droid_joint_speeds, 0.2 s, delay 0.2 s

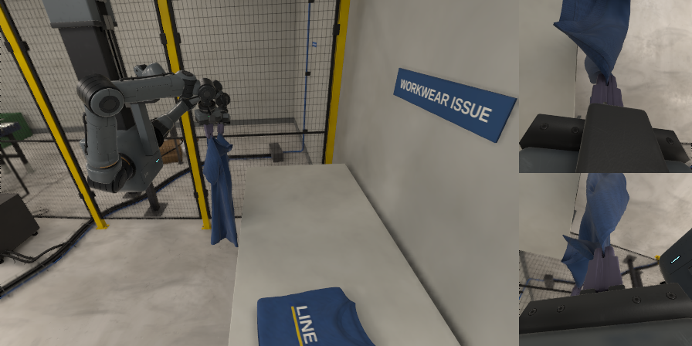R joints 161 15 -128 99 -31 71 75, 388 -10 1330, -12 25 -96, -84 -54 -3, 3. L joints 132 73 -104 114 -83 51 47, 378 276 1216, -8 -60 -80, -99 10 2, 3. Torso joints 422. Base. Camera 644 -1037 1713, -4 87 -49, 100 2 -5

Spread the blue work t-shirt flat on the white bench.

[-0.28, 0.33, 0.38, 0.27, -0.51, -0.50, 0.47, 1.00, 0.96, -0.43, -1.02, -0.18, 0.02, 0.14, -0.15, 1.00, 0.003, 0.000, 0.000, 0.00]
